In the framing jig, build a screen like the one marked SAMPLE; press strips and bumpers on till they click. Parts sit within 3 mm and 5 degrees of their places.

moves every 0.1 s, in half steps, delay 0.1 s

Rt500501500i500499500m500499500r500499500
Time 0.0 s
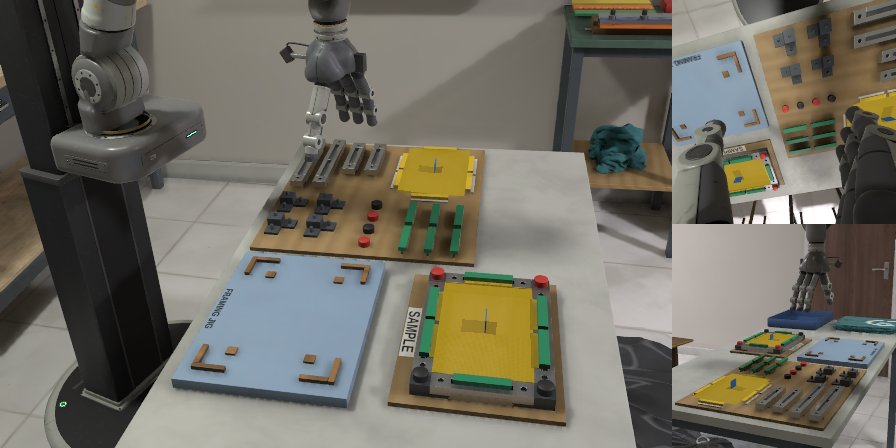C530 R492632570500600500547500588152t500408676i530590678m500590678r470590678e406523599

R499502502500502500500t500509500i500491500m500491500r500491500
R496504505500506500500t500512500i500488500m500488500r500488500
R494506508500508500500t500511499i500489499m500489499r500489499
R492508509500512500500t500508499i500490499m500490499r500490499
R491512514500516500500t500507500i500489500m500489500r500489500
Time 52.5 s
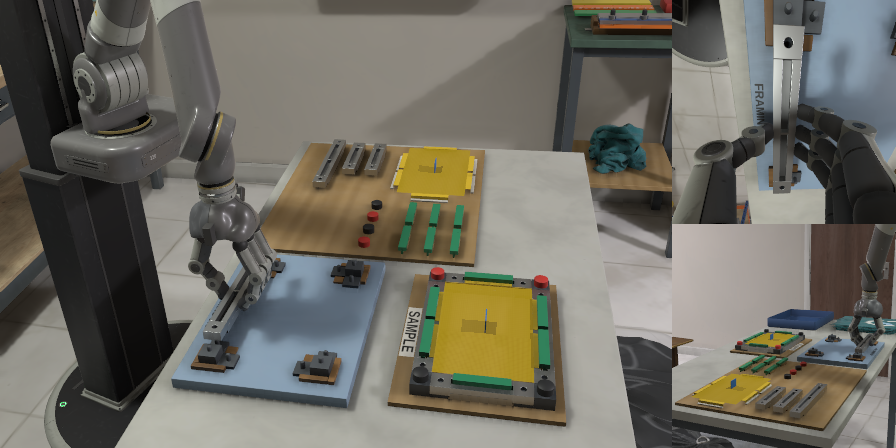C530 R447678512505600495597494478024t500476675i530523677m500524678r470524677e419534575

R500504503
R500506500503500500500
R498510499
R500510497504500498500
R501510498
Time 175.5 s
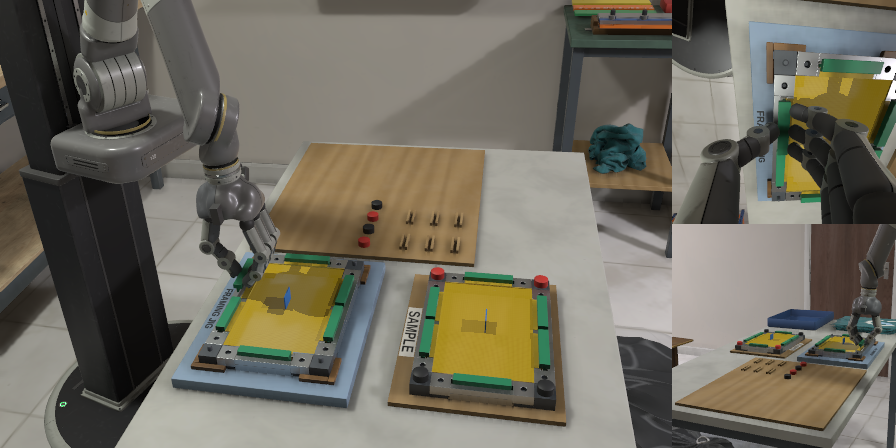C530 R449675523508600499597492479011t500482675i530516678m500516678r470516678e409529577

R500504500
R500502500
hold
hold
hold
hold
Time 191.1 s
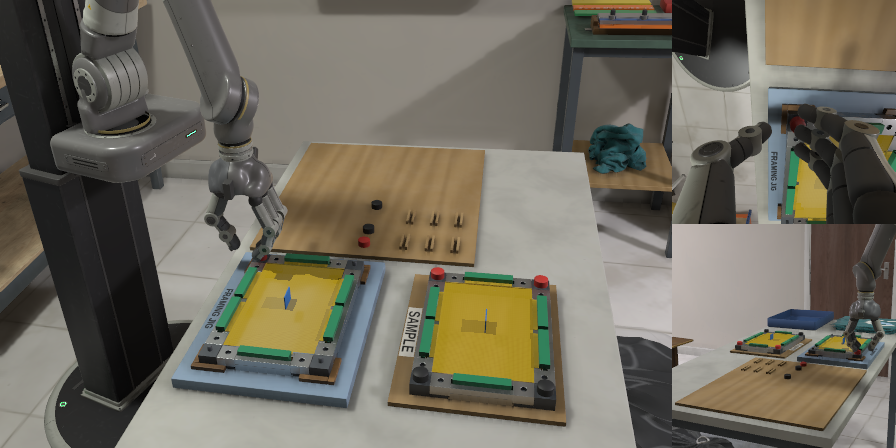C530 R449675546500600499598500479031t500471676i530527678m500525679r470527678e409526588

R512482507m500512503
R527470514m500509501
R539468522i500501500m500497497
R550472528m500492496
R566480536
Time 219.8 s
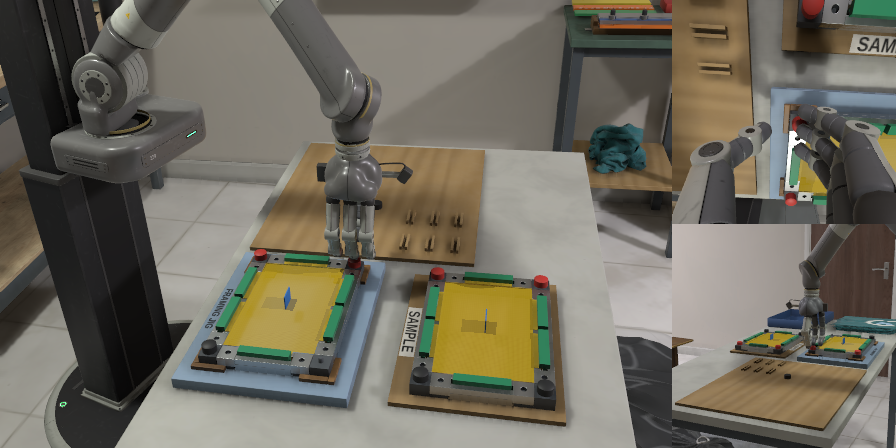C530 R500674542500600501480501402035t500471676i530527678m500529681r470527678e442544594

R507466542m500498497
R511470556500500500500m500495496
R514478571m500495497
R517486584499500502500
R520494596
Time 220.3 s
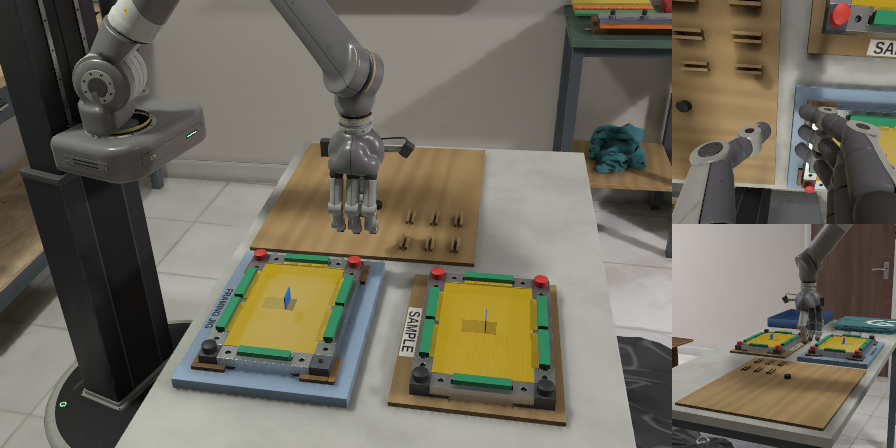C530 R502667555500600502480502402036t500470676i530528678m500529679r470528678e438539601

R520502605
R521510607498498499500
R519520606
R520528599499500502500
R519532588
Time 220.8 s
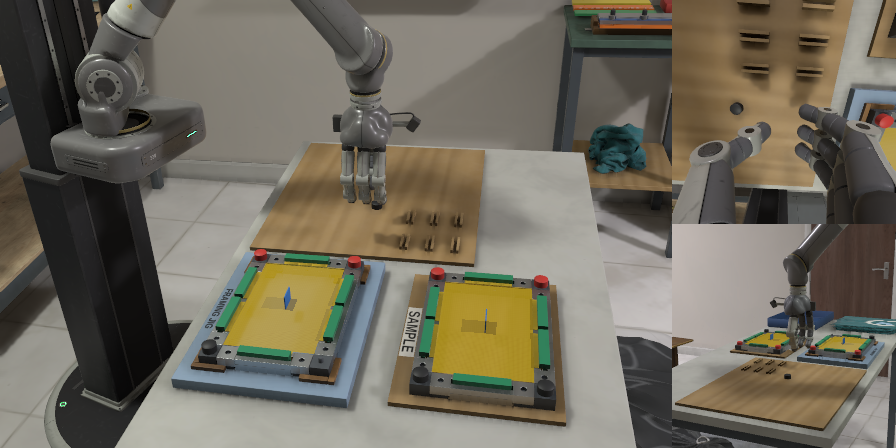C530 R507668583501600500480500402035t500470676i530528678m500529679r470528678e437537614

R516532575
R511532563
R509530546
R506526531e511514522
R503518515
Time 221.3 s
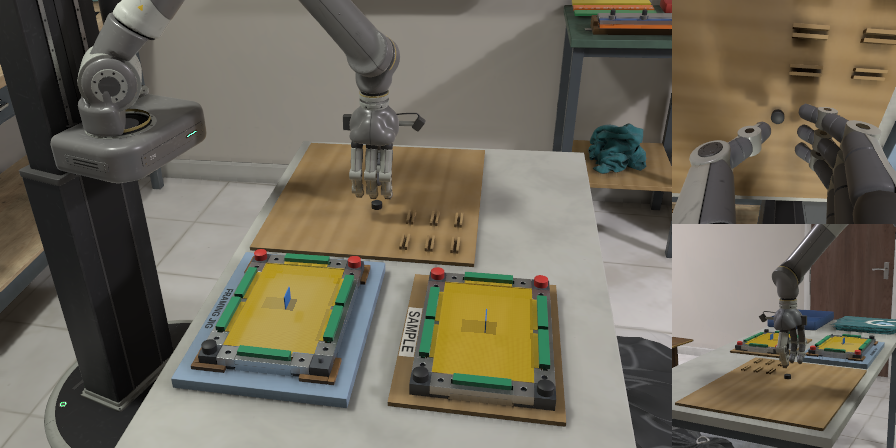C530 R511677603499600500480500402035t500470676i530528678m500529679r470528678e441541623

R500510503
R500506500
hold
hold
hold
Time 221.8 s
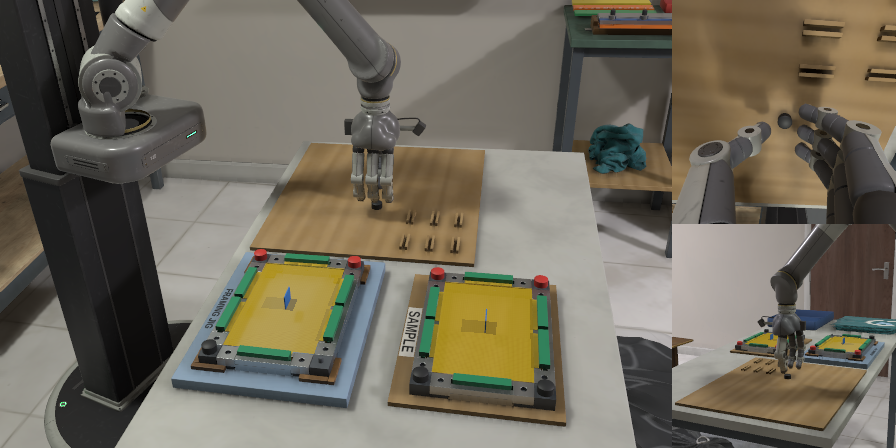C530 R512680605500600500480500402035t500470676i530528678m500529679r470528678e443543625

hold
R500506500
R498512499
R498516499
R498516499
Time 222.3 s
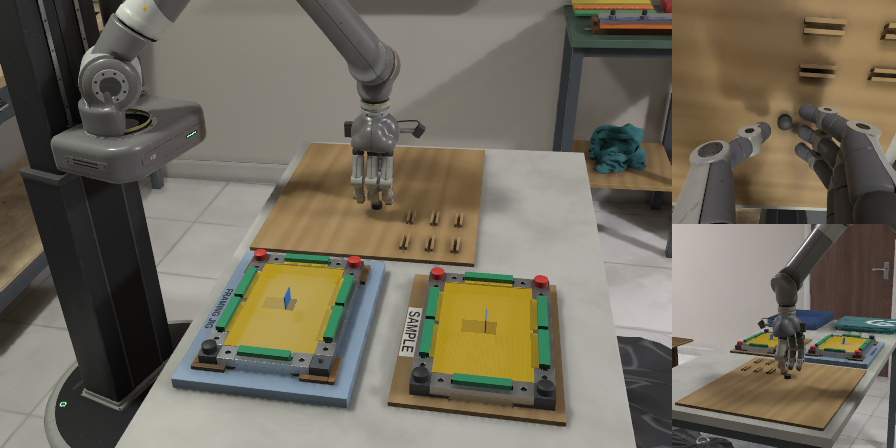C530 R512682605499600500480500402035t500470676i530528678m500529679r470528678e443544625

R501516498
R501516498
R500514500
R500510500t500505500i500496500m500495500r500496500
R500506500t500512500i500489500m500487500r500488500
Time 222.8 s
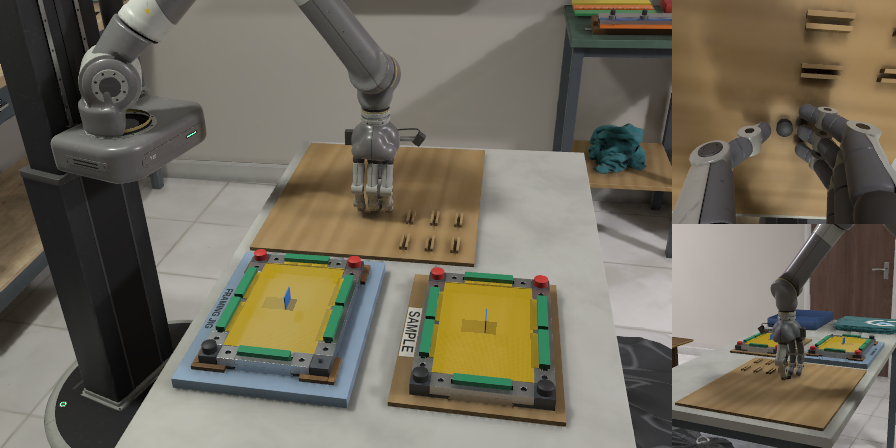C530 R512686605499600500480500402035t500470676i530528678m500528678r470528678e446546625

R500504500t500512500i500489500m500487500
Rt500502499i500499500m500498499r500499500
Rt500503498i500501499m500498498r500501499
Rt500505497i500501499m500497497r500501499
Rt500505498
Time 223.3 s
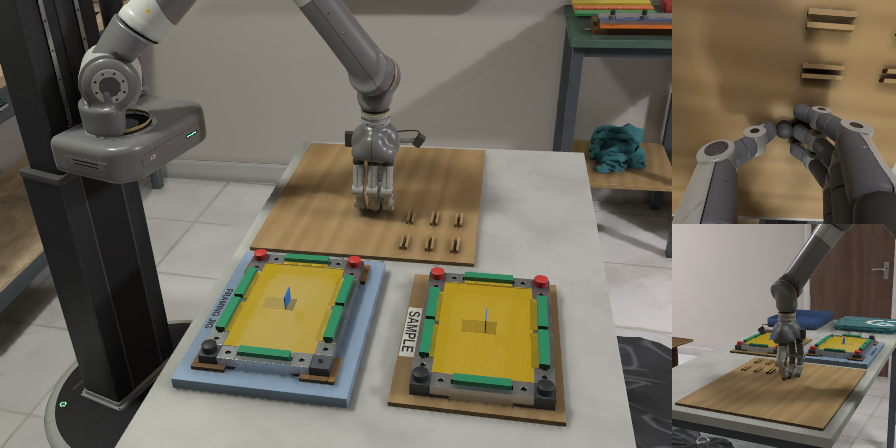C530 R512687605500600500480500402021t500478676i530520677m500522678r470520678e446546625

Ri500499500m500495499r500499500
R500492500i500499500
R500484500
R498474499
R498466496
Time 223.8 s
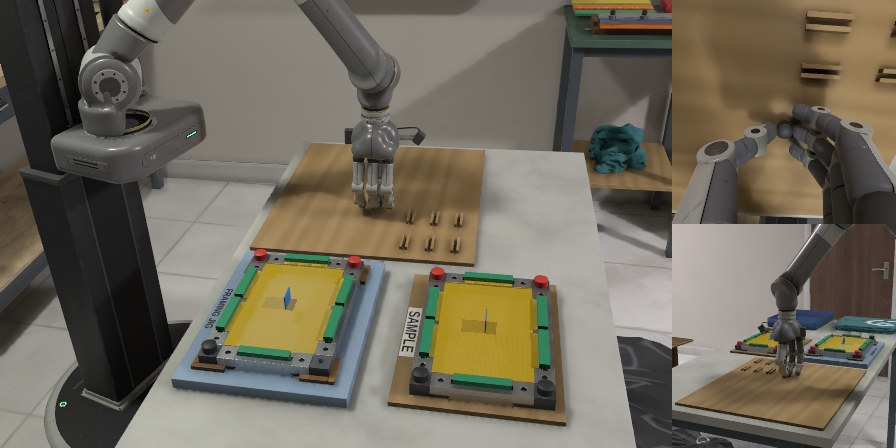C530 R512684605500600500480500402020t500479675i530519677m500522678r470519677e445546625

R496456486500506500500
R494450472498512499500
R491450454500520500500
R488452439499526502500
R485458421499532502500
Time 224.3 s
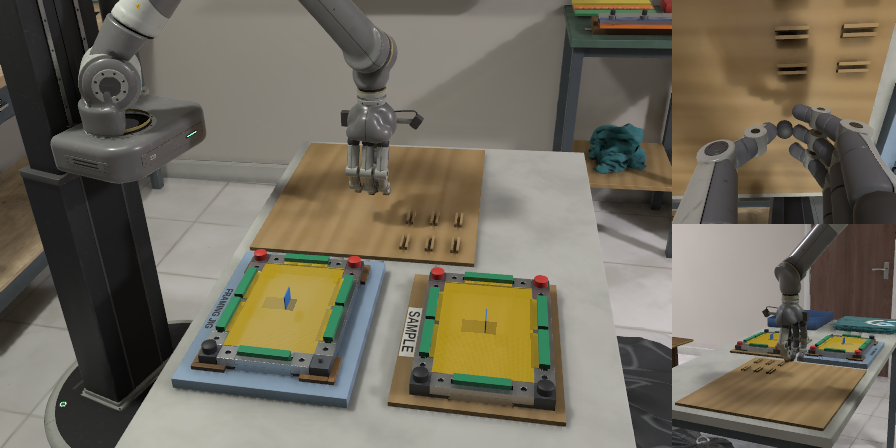C530 R510672597500600500468500405020t500479675i530519677m500522678r470519677e439540623

R481464407499538502500
R478472394500540500500
R477480386500540500500
R477488383499540502500
R477494383499540502500
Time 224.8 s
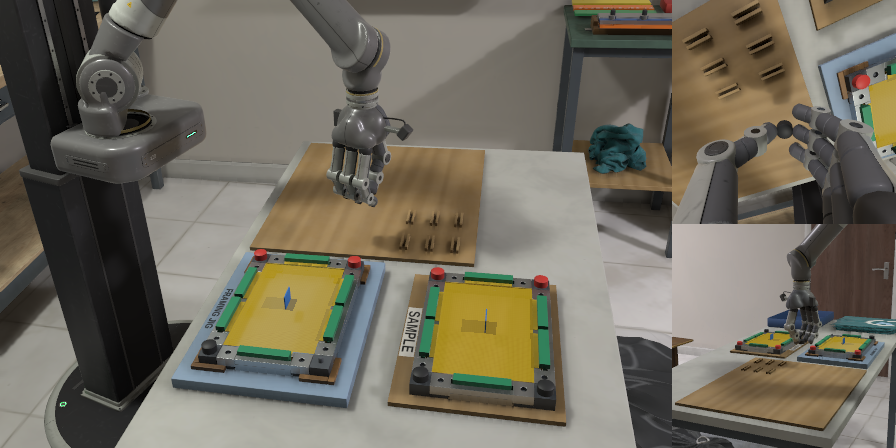C530 R504663569500600499436499423020t500479675i530519677m500522678r470519677e437537615

R477498383499540502500
R477500383497540500500
R478500381497540500500
R477500380499540502500
R475500382499540502500
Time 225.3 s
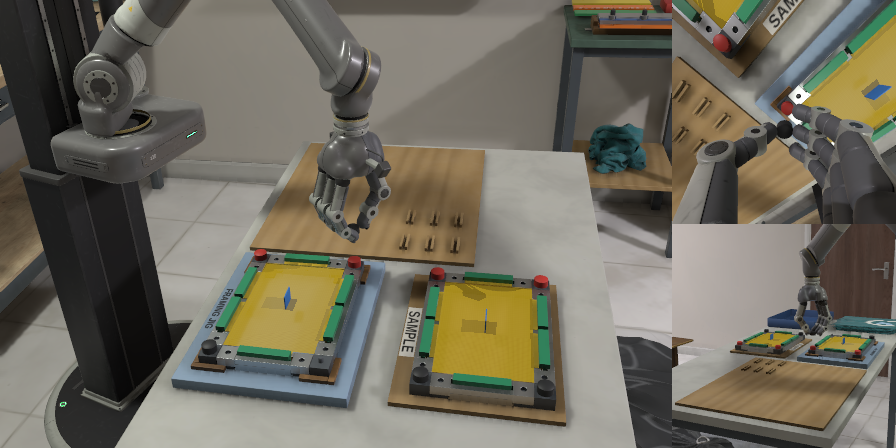C530 R498663536498600499412498453020t500479675i530519677m500522678r470519677e443543603

R477500383497540500500
R477500383497540500500
R477502383500540500500
R477504383500540500500
R476508384498538499500
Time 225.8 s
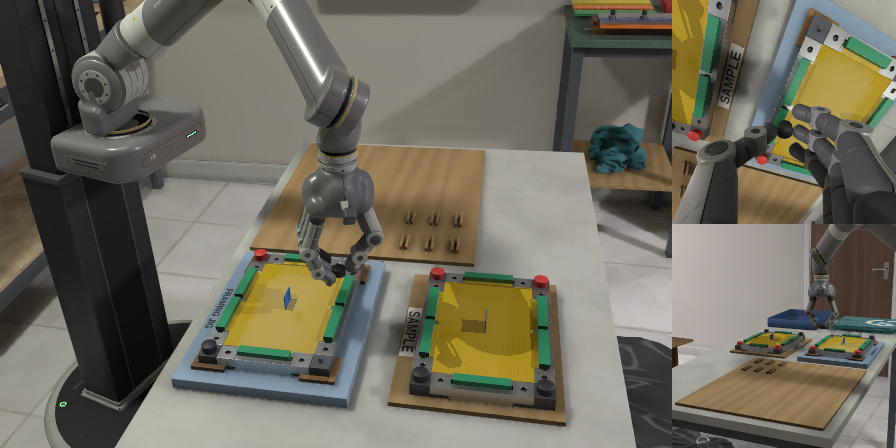C530 R491663503496600500401496490020t500479675i530519677m500522678r470519677e450555586

R478516391497534500500
R480522401499530502500
R485528418500522500500
R486532432498516499500
R489528450
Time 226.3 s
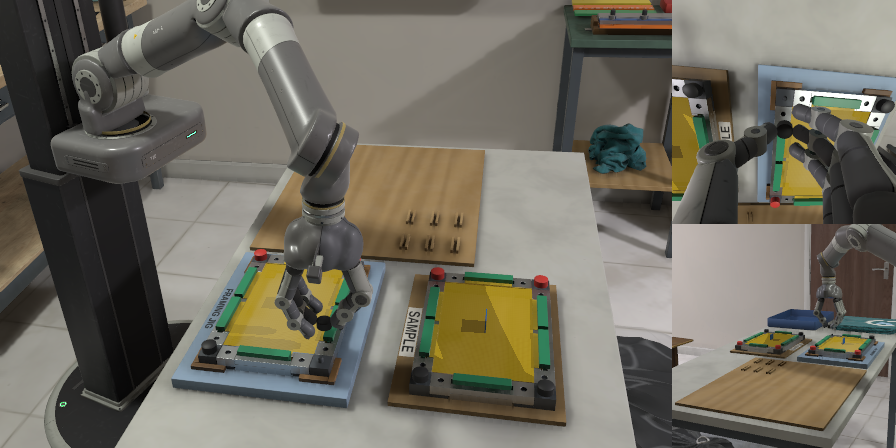C530 R486669476495600501402495518020t500479675i530519677m500522678r470519677e452572564

R494522467
R497516482
R499512494
R500508500
hold
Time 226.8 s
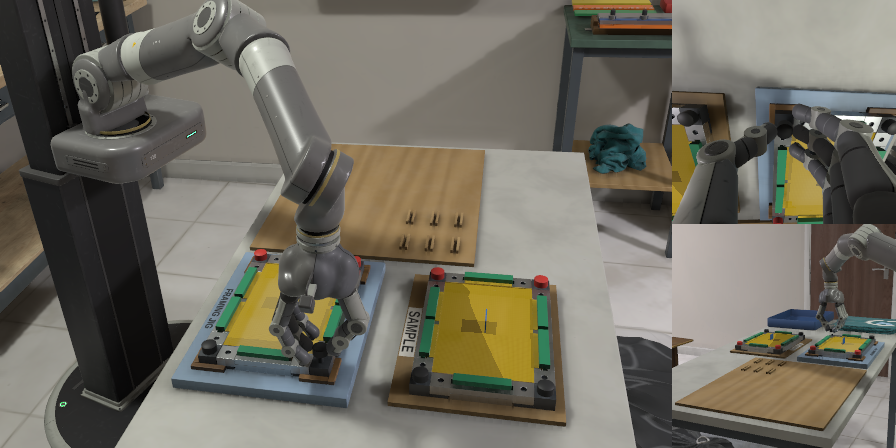C530 R485674469496600501402496520020t500479675i530519677m500522678r470519677e450580557

R500502500
hold
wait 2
R500502500
R497504500500500497500
R497508500
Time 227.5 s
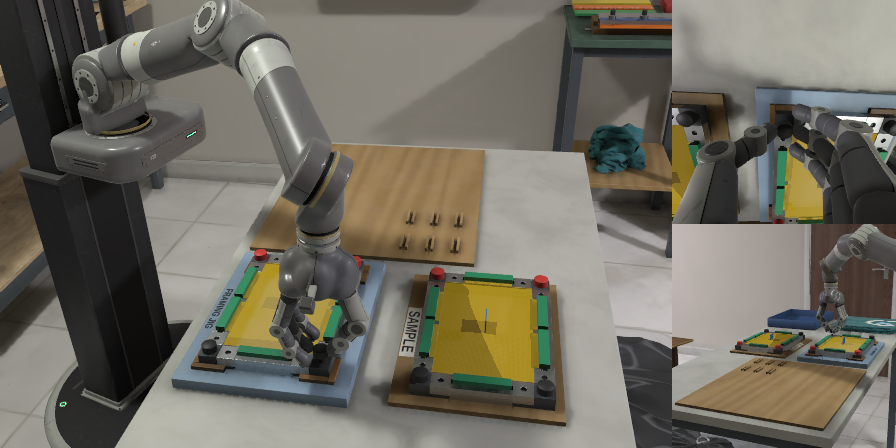C530 R485675469496600500402496520020t500479675i530519677m500522678r470519677e450580557

R500508500
R502510501
R500508500
R500506500
R500506500
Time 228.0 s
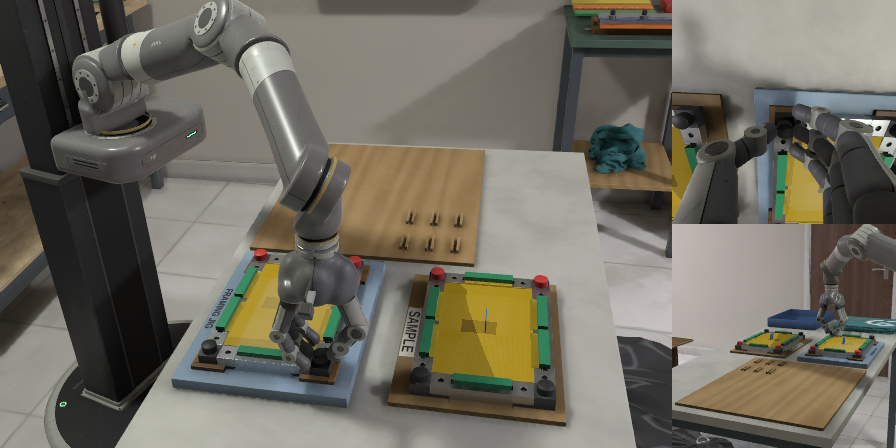C530 R485677470497600500402497520020t500479675i530519677m500522678r470519677e451580557

hold
hold
hold
R500500500t500501500m500497499
R500502500t500499500m500499500
Rt500498500i500502500m500502500r500502500
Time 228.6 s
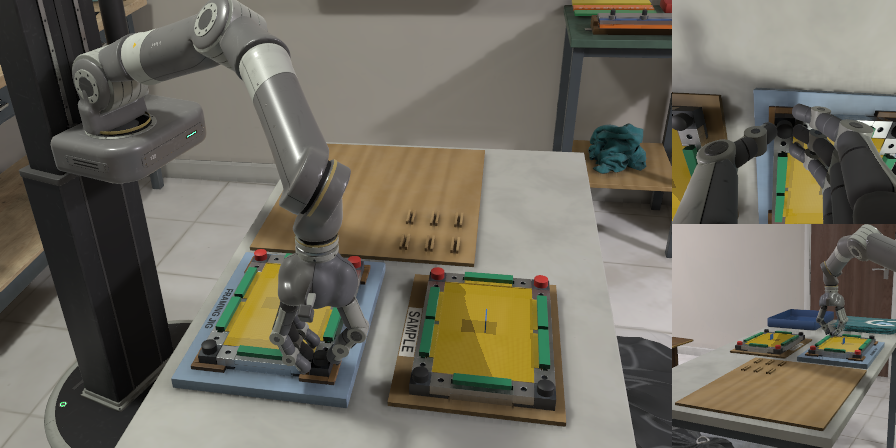C530 R485678469497600500402497520020t500478675i530519677m500522678r470519677e451581557

R500498500t500497500i500503500m500503500r500503500
R500492500t500496500i500505500m500504500r500505500
R500486500500500497500t500496500m500504500r500505500
R503482500499500494500t500496501i500504501
R506482499499500494500i500503501r500503501
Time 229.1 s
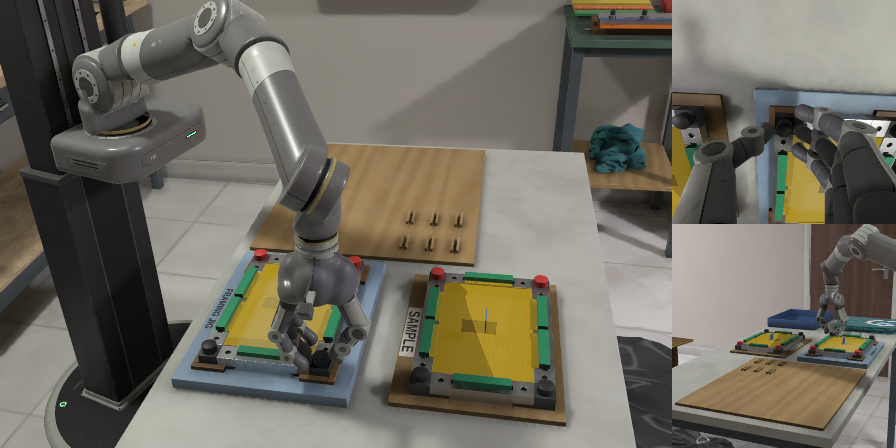C530 R485677469498600500402498520028t500474675i530523677m500526678r470524677e450580557

R513488497499500494500
R520492498499500494500i500502500
R520498498t500499500r500501500
R515504497
R510508498
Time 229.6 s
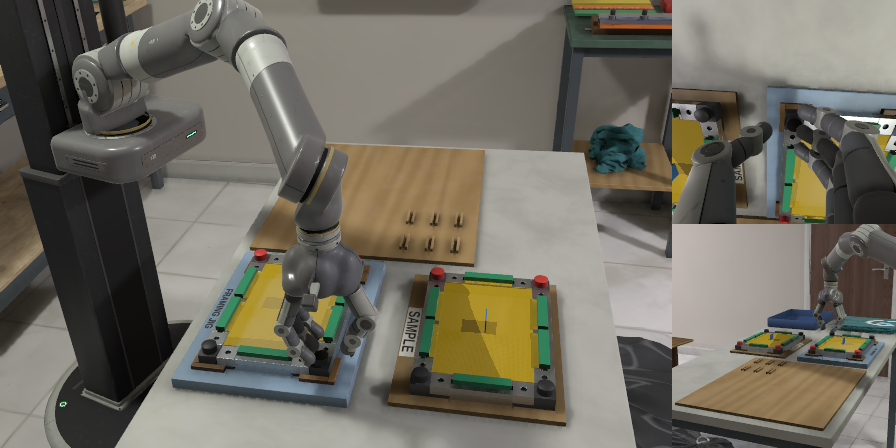C530 R489674469502600500402502520032t500472676i530527678m500527678r470526678e450578557

R506510499
R503512500
R503520500m500499500
R502524501
R503528500
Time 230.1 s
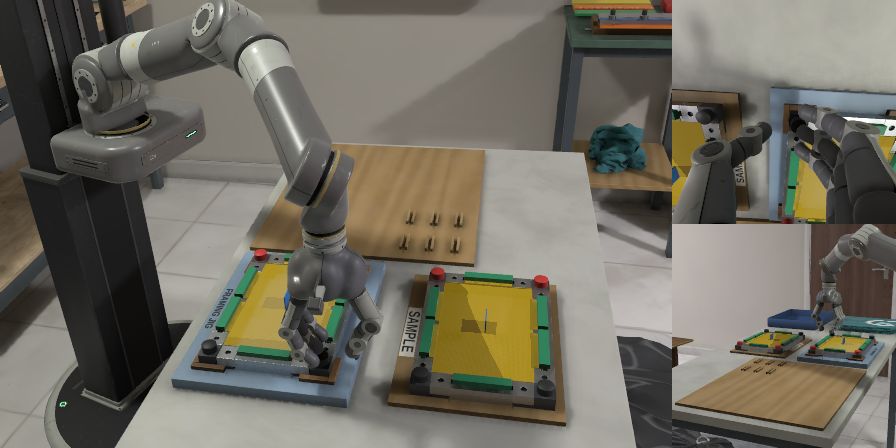C530 R490675469502600500402502521033t500471676i530527678m500528677r470527678e450581556

R503528500
R503528500m500500503
hold
R506528499
Rm500501504
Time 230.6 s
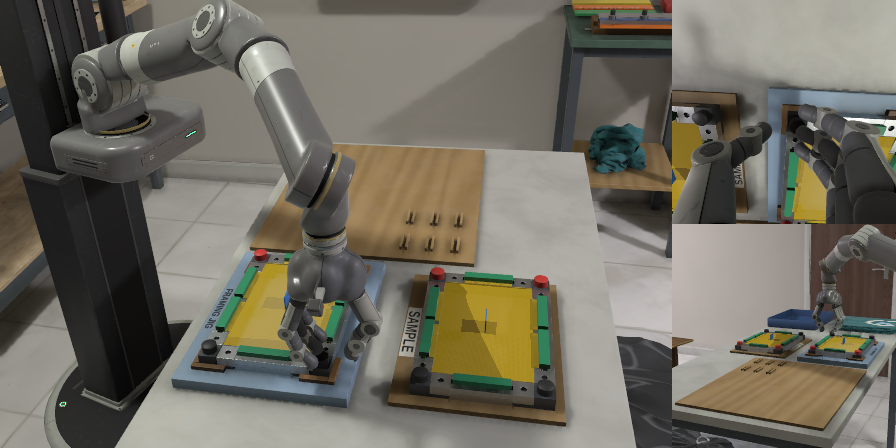C530 R489675469501600500402501521032t500471676i530527678m500527676r470527678e450581556

Rm500501505
hold
R503522500
R503514500t500495500i500504500m500506504r500504500
R504500501t500487500i500512500m500517504r500513500
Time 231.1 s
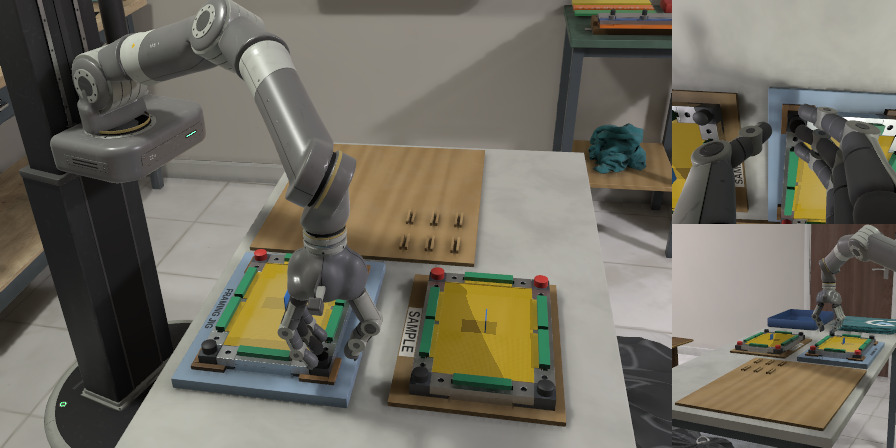C530 R489675469501600500402501521031t500471676i530527678m500526678r470527678e450581556

R500484503t500479500i500520500m500529502r500520500
R495464506t500474500i500525500m500540499r500525500
R492446509t500472500i500527500m500533497r500527500
R491442514t500471499i500528500m500523497r500528500
R486440517t500474500i500528500m500519499r500525500
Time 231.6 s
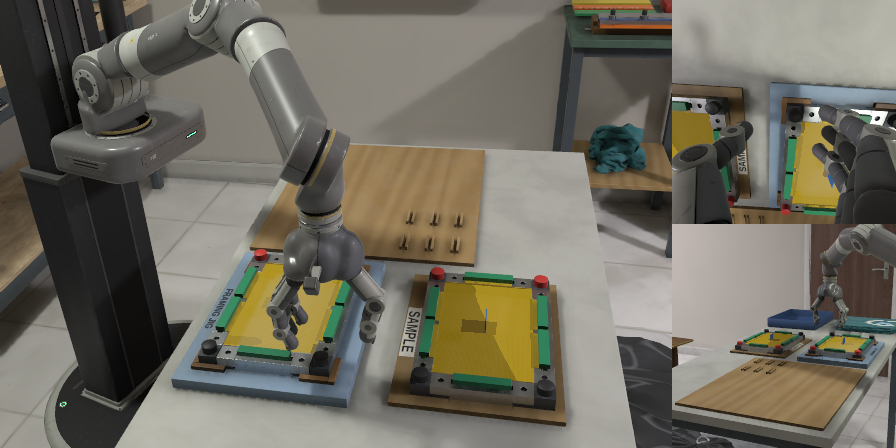C530 R489666470503600500402503520102t500441677i530558678m500567679r470558679e449575558

R482438522t500470499i500527499m500515500r500526499
R481438526t500480500i500517500m500516500r500515500
R477442528i500510499r500511499
R479446529t500495499i500503500
R480454528
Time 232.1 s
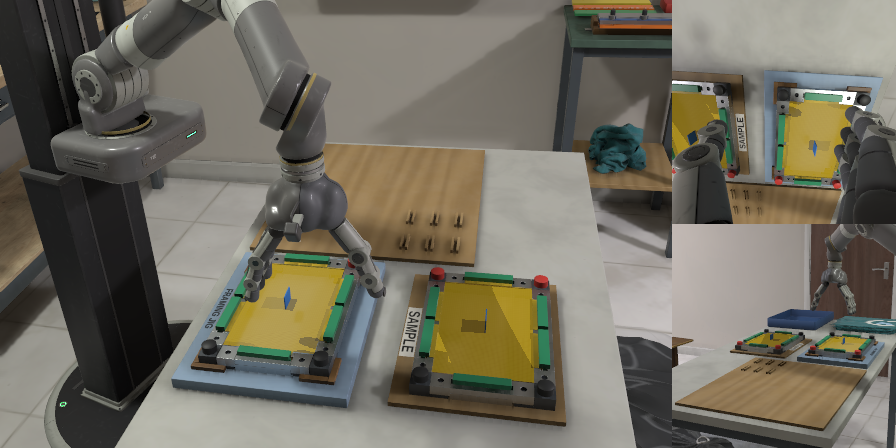C530 R483650477503600499402503520152t500409677i530590678m500591678r470589678e446562566

R483462524
R485472519
R487480513
hold
R499498502
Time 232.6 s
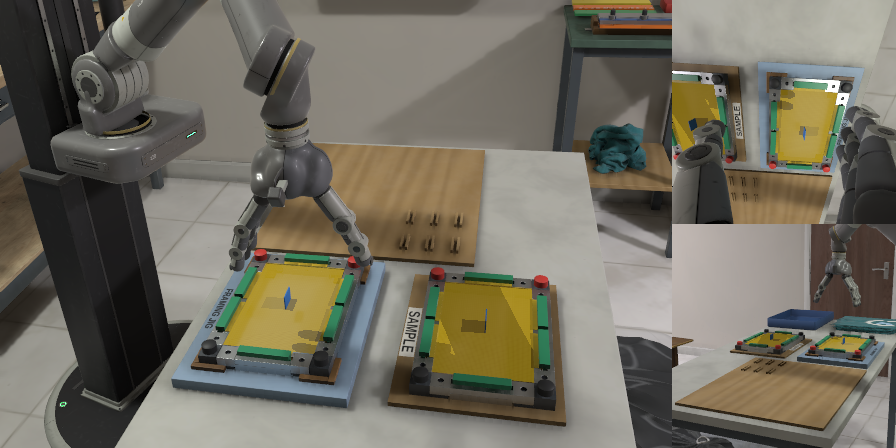C530 R479641482503600499402503520152t500407676i530591678m500591678r470590678e442553573

hold
hold
hold
hold
hold
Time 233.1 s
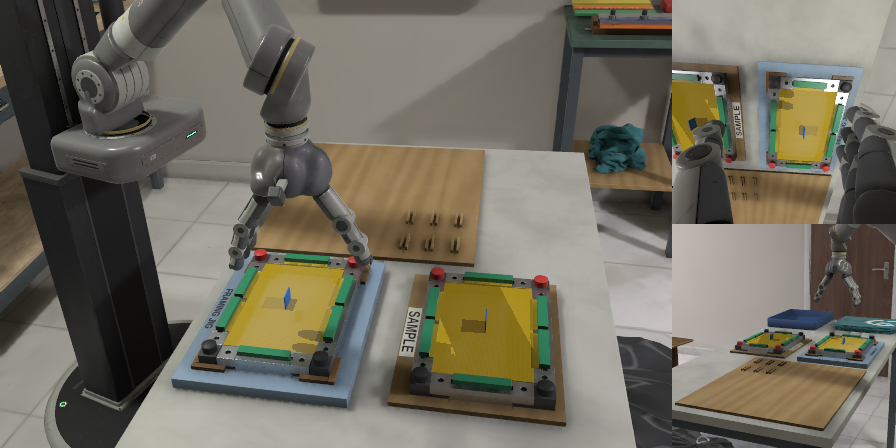C530 R479641482502600500402502520152t500407676i530591678m500591678r470590678e442553573

hold
hold
hold
hold
hold
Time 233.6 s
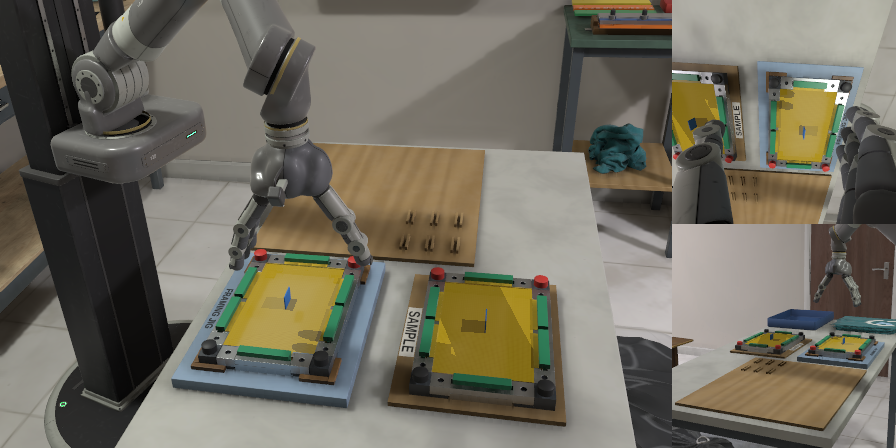C530 R479641482502600500402502520152t500407676i530591678m500591678r470590678e442553573

done
